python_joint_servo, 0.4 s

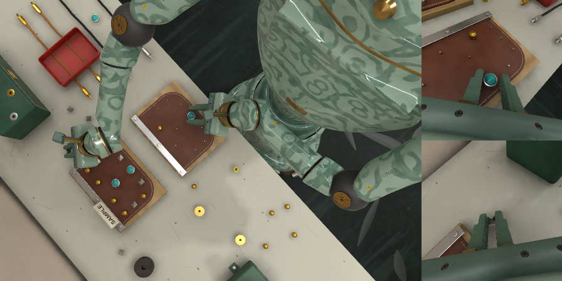R joints 53 31 -79 53 33 -64 -67, 601 -405 29, 51 -48 -72, -68 -73 1, 13. L joints 40 -1 -102 83 8 -50 -107, 298 -203 33, 41 -65 -64, -85 -53 -1, 29. Torso joints 442. Base. Camera 404 -40 1125, -8 -7 -99, -64 77 -1
right.servo_j([0.925, 0.548, -1.383, 0.921, 0.583, -1.111, -1.168])
right.gripper.move(0.013)
left.servo_j([0.698, -0.011, -1.775, 1.447, 0.131, -0.879, -1.867])
left.gripper.move(0.029)
torso.move(0.442)
base.move(0.000, 0.000, 0.000)

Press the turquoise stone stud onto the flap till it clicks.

right.servo_j([0.925, 0.545, -1.384, 0.914, 0.582, -1.106, -1.169])
right.gripper.move(0.000)
left.servo_j([0.715, 0.003, -1.764, 1.509, 0.173, -0.931, -1.871])
base.move(0.000, 0.000, 0.001)
